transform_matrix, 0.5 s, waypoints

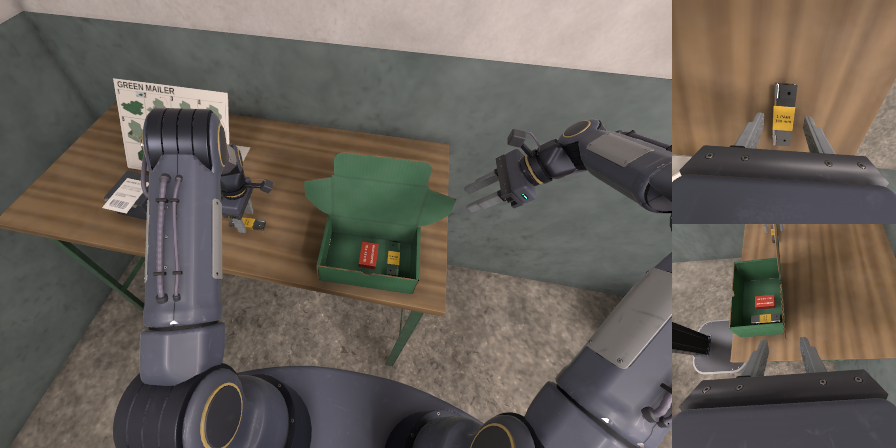R 574 -204 1014, -1 64 -77, 100 1 0, 45. L 552 363 829, -1 0 -100, -100 -3 1, 57. Base. Head 10 54. Camera 47 13 1582, 58 10 -81, 17 -98 0
right matrix: -0.006 1.000 -0.008 0.574 0.767 0.010 0.641 -0.204 0.641 -0.003 -0.767 1.014; gripper: 0.045
left matrix: 0.026 -1.000 -0.006 0.552 -1.000 -0.026 -0.002 0.363 0.002 0.006 -1.000 0.829; gripper: 0.057
base: 0.000 0.000 0.000
head: 0.175 0.944

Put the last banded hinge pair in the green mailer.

right matrix: -0.003 1.000 -0.008 0.574 0.767 0.008 0.641 -0.204 0.641 -0.004 -0.767 1.014
left matrix: 0.026 -1.000 0.004 0.552 -1.000 -0.026 0.000 0.363 0.000 -0.004 -1.000 0.816; gripper: 0.017
